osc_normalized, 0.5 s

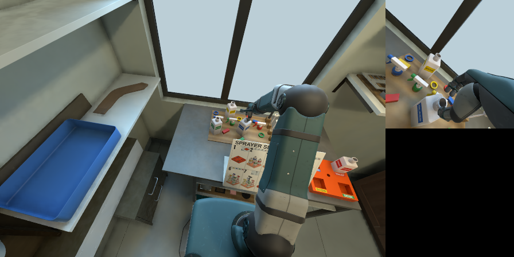R 698 -49 167, 1 -2 -100, 100 -7 1, 37, tips 15 21 124, 24 73 125, 6 73 125. Base. Camera 13 187 855, 60 11 -79, 19 -98 0

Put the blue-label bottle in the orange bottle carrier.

[-0.025, 0.013, -0.095, -0.175, -0.003, 0.237, 0.09, 0.000, 0.000, 0.000, 0.000, 0.000, 0.000, 0.000, 0.000, 0.000, 0.000, 0.000, 0.000]
